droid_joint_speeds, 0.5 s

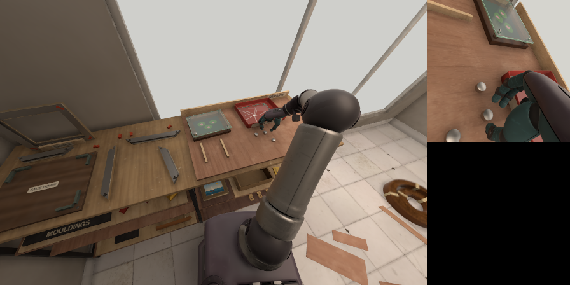R joints 31 41 -1 74 39 73 -109, 566 -173 54, -1 0 -100, 45 89 0, 33, tips 14 23 124, 24 70 125, 6 71 125, -10 41 66, -22 39 60. Torso joints 589. Base. Camera 19 149 610, 64 -3 -77, -5 -100 0

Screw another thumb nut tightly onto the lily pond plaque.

[0.01, 0.06, 0.02, 0.05, 0.01, -0.09, -0.06, 0.72, 0.001, 0.008, 0.001, 0.000, -0.007, -0.001, -0.001, -0.008, -0.001, 0.000, -0.002, 0.001, 0.001, 0.000, -0.002, 0.000, 0.000, 0.000, 0.000]
